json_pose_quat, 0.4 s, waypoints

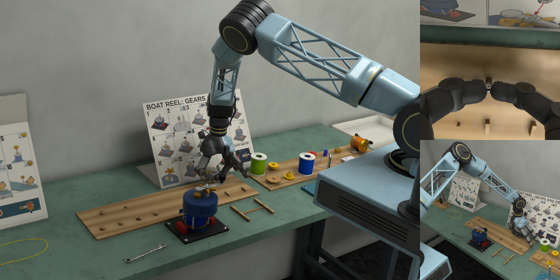R 790 -43 20, 0 1 -100, -12 -99 -1, 3, tips 0 -16 158, 30 119 161, 0 10 160, -30 118 163. Base. Camera -475 1153 926, 68 -62 -40, -65 -75 7
{"arm": {"position": [0.790, -0.043, 0.020], "rotation": [0.004, -0.998, 0.060, 0.003], "gripper": 0.003, "thumb": [0.000, -0.016, 0.158], "index": [0.030, 0.119, 0.161], "middle": [0.000, 0.010, 0.160], "ring": [-0.030, 0.118, 0.163]}, "base": [0.000, 0.000, 0.000]}

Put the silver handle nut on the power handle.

{"arm": {"position": [0.787, -0.039, 0.082], "rotation": [0.004, -0.999, 0.035, 0.002], "gripper": 0.000, "thumb": [0.000, -0.012, 0.156], "index": [0.030, 0.108, 0.169], "middle": [0.000, 0.004, 0.157], "ring": [-0.030, 0.105, 0.171]}}
